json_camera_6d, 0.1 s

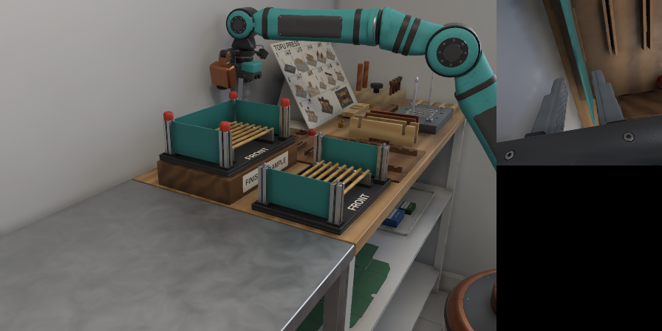R -26 -196 1394, -7 91 41, 83 28 -49, 28. Base. Camera 439, -1 -93 -36
{"arm": {"position": [-0.026, -0.196, 1.394], "rotation": [0.556, -0.307, 0.773, 0.829, 0.278, -0.486], "gripper": 0.028}, "base": [0.000, 0.000, 0.000]}

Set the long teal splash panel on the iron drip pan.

{"arm": {"position": [-0.026, -0.191, 1.397], "rotation": [0.551, -0.308, 0.776, 0.832, 0.275, -0.481], "gripper": 0.028}, "base": [0.000, 0.000, 0.000]}
